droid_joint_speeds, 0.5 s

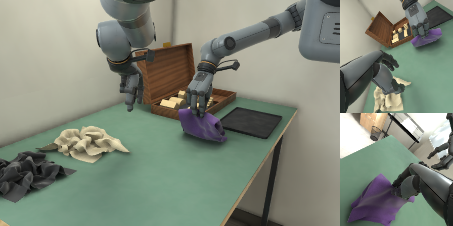R joints 37 65 -66 119 83 -45 -38, 425 -106 892, -1 -1 -100, 0 100 -1, 0, tips 16 37 124, 24 52 125, 6 53 126, -14 43 57. L joints 61 66 -79 110 86 -35 -13, 543 109 959, -1 0 -100, -40 92 0, 52, tips 17 -12 123, 27 -81 124, 6 -81 124, -13 -41 66. Torso joints 761. Base. Camera 42 745 1224, 48 -81 -34, -85 -52 4

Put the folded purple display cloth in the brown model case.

[0.00, 0.25, 0.15, 0.18, 0.14, -0.02, 0.07, 1.00, 0.000, 0.000, 0.000, 0.000, 0.000, 0.000, 0.000, 0.000, 0.000, 0.000, 0.000, 0.000, 0.00, 0.00, 0.00, 0.00, 0.00, 0.00, 0.00, 0.46, 0.000, 0.000, 0.000, 0.000, 0.000, 0.000, 0.000, 0.000, 0.000, 0.000, 0.000, 0.000, 0.000, 0.000, 0.000, 0.000]
